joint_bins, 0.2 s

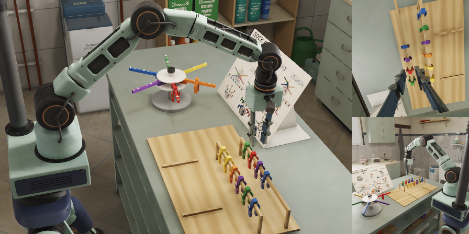R joints 0 45 -18 71 14 67 68, 623 -107 1027, -1 1 -100, -100 -6 1, 28. Torso joints 408. Base. Camera 3 -1294 1980, 24 80 -55, 96 -28 0

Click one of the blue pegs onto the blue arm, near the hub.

145 142 127 115 132 128 121 52 128 128 128 128
